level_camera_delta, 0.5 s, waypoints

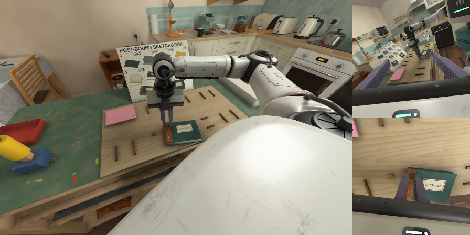R -40 404 350, 0 100 0, 99 0 11, 16. L -398 210 45, 74 7 67, 63 27 -73, 128. Base. Head -45 46. Camera 461, 0 72 69, 100 0 0

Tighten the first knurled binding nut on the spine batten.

R500500500500479500484 L500500500500500500500 B500500500 E501500
